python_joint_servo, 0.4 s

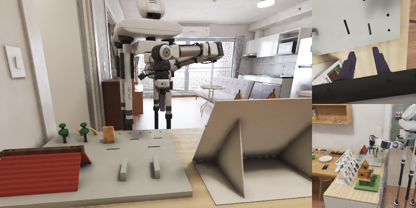R joints -50 104 85 128 -105 -85 27, 595 -99 177, -1 1 -100, -97 26 1, 36. Torso joints 681. Base. Camera 1195 -348 344, -91 34 -23, 35 94 -1
arm.servo_j([-0.876, 1.823, 1.484, 2.242, -1.828, -1.489, 0.468])
arm.gripper.move(0.036)
torso.move(0.681)
base.move(0.000, 0.000, 0.000)

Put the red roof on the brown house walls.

arm.servo_j([-0.508, 1.824, 1.555, 2.009, -1.812, -1.479, 0.342])
torso.move(0.683)
